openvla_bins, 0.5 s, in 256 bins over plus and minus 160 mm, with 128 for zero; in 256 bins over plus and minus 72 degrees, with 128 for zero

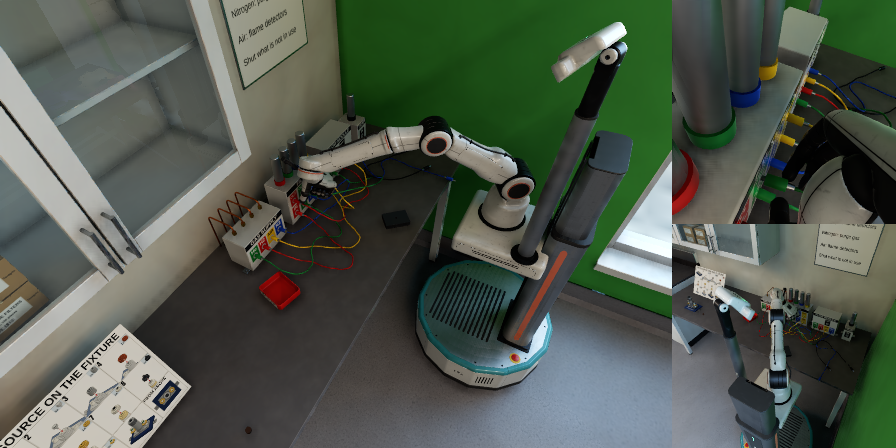R -111 -108 1622, -31 63 71, 52 -52 68, 11, tips 25 43 155, 25 88 157, 9 62 105, -14 57 92, -31 56 83. Base. Camera 2049, -7 -67 -73

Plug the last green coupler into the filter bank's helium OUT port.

134 126 121 132 129 126 12 127 131 127 128 128 128 128 128 128 128 128 129 129 128 129 128 128 128
